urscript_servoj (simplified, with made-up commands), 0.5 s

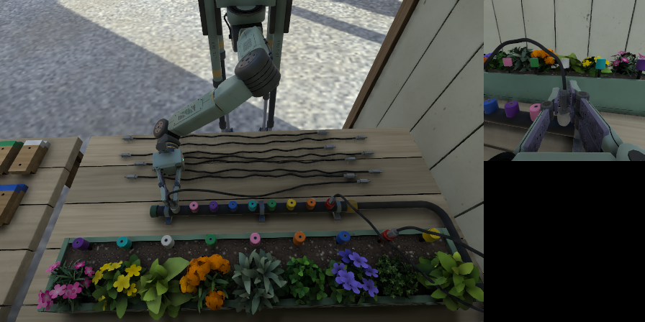R joints -8 108 123 111 -16 -103 52, 824 -225 96, 98 19 0, 19 -98 0, 14. Torso joints 597. Base. Camera 1123 -18 716, -56 -1 -83, 1 100 -2
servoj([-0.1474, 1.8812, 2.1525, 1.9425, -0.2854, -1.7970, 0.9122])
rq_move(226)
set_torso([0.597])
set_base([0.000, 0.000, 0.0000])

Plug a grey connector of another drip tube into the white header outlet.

servoj([-0.1302, 1.8262, 2.1900, 1.9102, -0.2536, -1.7966, 0.8923])
rq_move(255)
set_base([0.000, 0.000, 0.0004])
